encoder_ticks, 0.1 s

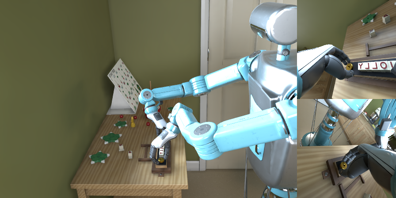R joints 65 25 -53 56 91 -99 -101, 509 -192 50, 0 0 -100, -58 81 0, 29, tips 15 25 125, 24 68 125, 7 69 125. L joints 74 -4 -90 75 33 -101 113, 509 -31 51, 0 -1 -100, -82 -57 0, 29, tips 15 -25 124, 24 -69 125, 7 -69 125. Torso joints 299. Base. Camera 434 915 729, 11 -92 -38, -99 -9 -7
2791,2336,1441,2687,3082,926,895,29,15,25,125,24,68,125,7,69,125,2889,2003,1025,2907,2422,898,3336,29,15,-25,124,24,-69,125,7,-69,125,299,0,0,2048

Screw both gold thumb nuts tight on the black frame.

2791,2336,1440,2689,3080,928,899,22,15,30,125,24,63,125,7,65,125,2890,2003,1024,2906,2423,898,3334,23,15,-30,124,24,-64,125,7,-64,125,299,0,0,2048
